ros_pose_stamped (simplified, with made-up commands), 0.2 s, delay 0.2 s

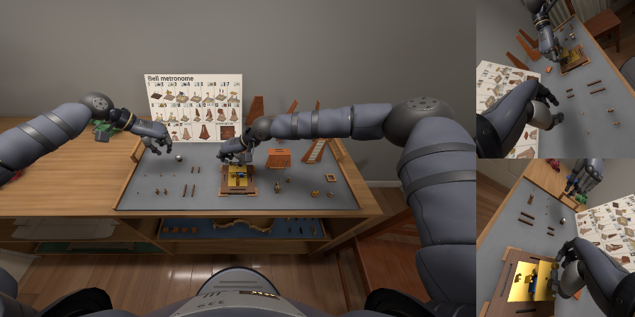R 525 28 901, 0 -1 -100, 33 94 -1, 8, tips 18 30 106, 18 64 108, 6 43 74, -10 41 66, -21 39 59. L 532 272 967, 0 0 -100, -26 96 0, 7, tips 15 -31 124, 15 -63 125, 6 -44 74, -10 -40 66, -21 -39 60. Base. Head 0 50. Camera 127 0 1410, 64 0 -77, 0 -100 0
right_pose: {position: {x: 0.5247, y: 0.0277, z: 0.9010}, orientation: {x: 0.168, y: 0.986, z: -0.003, w: 0.002}}
right_gripper: {position: 0.0082}
right_thumb: {thumb_x: 0.0176, thumb_y: 0.0302, thumb_z: 0.1063}
right_index: {index_x: 0.0179, index_y: 0.0638, index_z: 0.1079}
right_middle: {middle_x: 0.0063, middle_y: 0.0430, middle_z: 0.0743}
right_ring: {ring_x: -0.0097, ring_y: 0.0407, ring_z: 0.0655}
right_little: {little_x: -0.0214, little_y: 0.0391, little_z: 0.0594}
left_pose: {position: {x: 0.5323, y: 0.2724, z: 0.9666}, orientation: {x: -0.133, y: 0.991, z: -0.001, w: 0.002}}
left_gripper: {position: 0.0069}
left_thumb: {thumb_x: 0.0149, thumb_y: -0.0312, thumb_z: 0.1245}
left_index: {index_x: 0.0152, index_y: -0.0627, index_z: 0.1255}
left_middle: {middle_x: 0.0059, middle_y: -0.0435, middle_z: 0.0741}
left_ring: {ring_x: -0.0098, ring_y: -0.0401, ring_z: 0.0657}
left_little: {little_x: -0.0213, little_y: -0.0389, little_z: 0.0597}
base: {forward: 0.0000, left: 0.0000, turn_left: 0.000}
head: {pan: 0.002, tilt: 0.873}

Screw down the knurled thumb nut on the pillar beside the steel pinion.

right_pose: {position: {x: 0.5240, y: 0.0298, z: 0.9005}, orientation: {x: -0.121, y: 0.993, z: -0.003, w: 0.002}}
right_gripper: {position: 0.0079}
right_thumb: {thumb_x: 0.0178, thumb_y: 0.0306, thumb_z: 0.1063}
right_middle: {middle_x: 0.0063, middle_y: 0.0431, middle_z: 0.0745}
right_ring: {ring_x: -0.0097, ring_y: 0.0407, ring_z: 0.0656}
right_little: {little_x: -0.0212, little_y: 0.0391, little_z: 0.0595}
left_pose: {position: {x: 0.5325, y: 0.2726, z: 0.9663}, orientation: {x: -0.133, y: 0.991, z: -0.001, w: 0.002}}
left_gripper: {position: 0.0068}
left_thumb: {thumb_x: 0.0150, thumb_y: -0.0315, thumb_z: 0.1245}
left_index: {index_x: 0.0157, index_y: -0.0633, index_z: 0.1256}
left_middle: {middle_x: 0.0057, middle_y: -0.0437, middle_z: 0.0742}
left_ring: {ring_x: -0.0098, ring_y: -0.0400, ring_z: 0.0657}
left_little: {little_x: -0.0209, little_y: -0.0395, little_z: 0.0589}
head: {pan: 0.004, tilt: 0.872}
